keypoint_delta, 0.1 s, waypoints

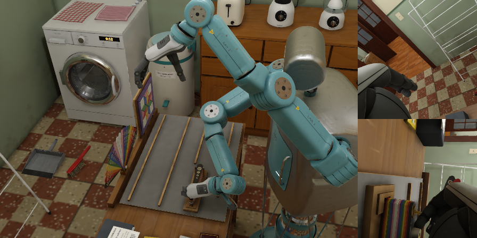R 2 1160 982, -22 68 70, -97 -5 -25, 7, tips 17 28 106, 18 57 109, 7 44 73. L -72 589 892, 0 100 0, 99 0 12, 96, tips 15 12 123, 21 -106 124, 4 -106 125. Base. Camera 1225, -3 63 77, 100 4 0

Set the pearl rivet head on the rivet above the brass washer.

R499499501495502496509503500t500503499i500496497m500500497 L499500500502499500502500500 B500500500
